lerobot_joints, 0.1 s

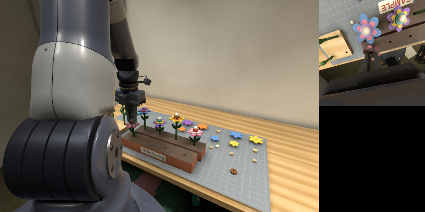R joints -29 29 105 0 46 29, 386 181 132, 0 0 -100, -1 -100 0, 13. Torso joints 542. Base. Camera -31 -192 421, 79 47 -39, 50 -86 -1
{"j1.pos": -28.9, "j2.pos": 29.2, "j3.pos": 104.7, "j4.pos": 0.3, "j5.pos": 46.0, "j6.pos": 29.1, "grip.pos": 12, "t1.pos": 542.4, "forward.pos": 0.0, "left.pos": 0.0, "turn_left.pos": 0.0}

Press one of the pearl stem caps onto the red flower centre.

{"j1.pos": -28.8, "j2.pos": 28.7, "j3.pos": 104.5, "j4.pos": 0.3, "j5.pos": 46.9, "j6.pos": 29.0, "grip.pos": 6, "t1.pos": 542.1, "forward.pos": 0.0, "left.pos": 0.0, "turn_left.pos": 0.0}
